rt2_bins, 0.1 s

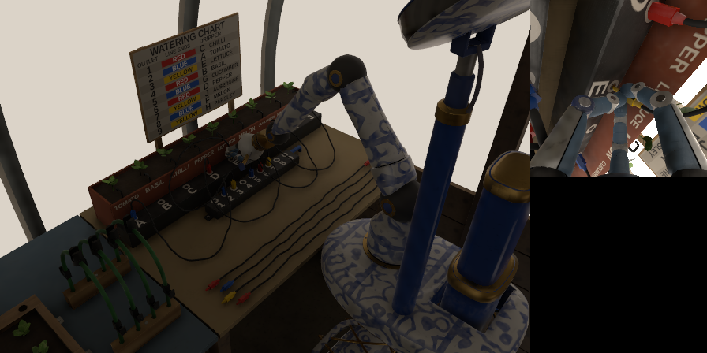R 681 -5 84, 75 6 -66, 66 -7 75, 3, tips 0 3 141, 12 5 147, -10 9 146. Base. Camera -322 887 1037, 55 -57 -62, -73 -68 -1

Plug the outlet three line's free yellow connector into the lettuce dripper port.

0 128 127 127 138 130 128 243 128 128 128 128 128 128 128 128 128 128 128 128
